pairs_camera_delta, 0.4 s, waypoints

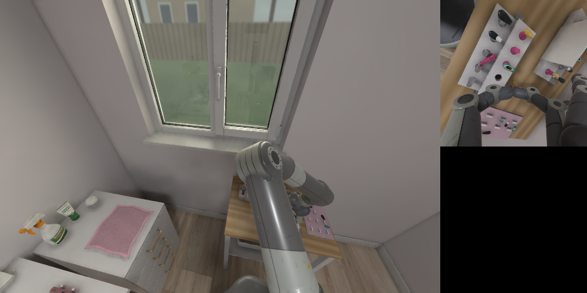R 373 359 821, -11 61 78, -30 -77 56, 0, tips 0 -12 158, 30 116 164, 0 8 160, -30 116 164. Base. Camera 891, 0 -79 -62

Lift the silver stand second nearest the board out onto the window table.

position x=+0 y=+1 z=-6 rotation rx=-2.0 ry=-4.0 rz=-4.4 grip=+18 thumb thumb_x=+0 thumb_y=-15 thumb_z=+0 index index_x=+0 index_y=+5 index_z=-4 middle middle_x=+0 middle_y=+16 middle_z=+0 ring ring_x=+0 ring_y=+5 ring_z=-4 | base forward=+0 left=+0 turn_left=+0.0
